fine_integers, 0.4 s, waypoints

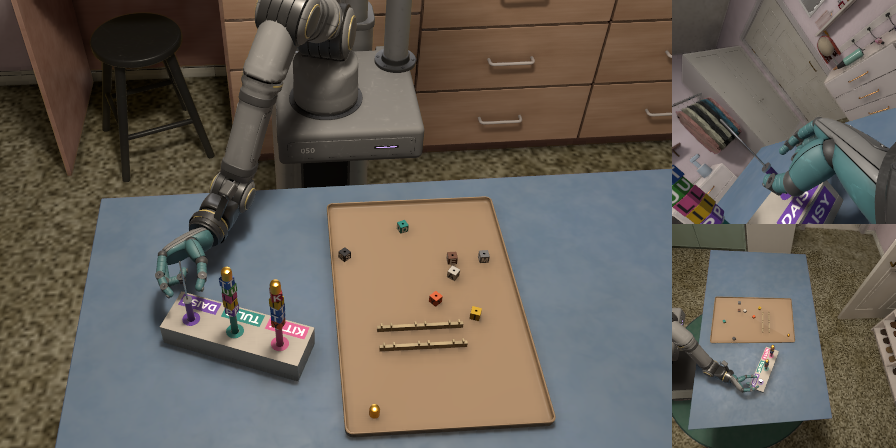R 584 -251 928, 98 18 -8, 18 -98 -2, 20, tips 12 17 105, 12 62 105, 5 36 62. Base. Camera 1371 -81 1852, -70 5 -71, 8 100 0
58416,-25056,92783,-22072,-1798,-20332,1953,1220,1704,10466,1241,6202,10548,517,3632,6232,0,0,0

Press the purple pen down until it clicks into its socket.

58374,-25696,93777,-24581,-6803,-15382,2038,1230,1604,10475,1240,6182,10512,478,3670,6171,-1,-3,0
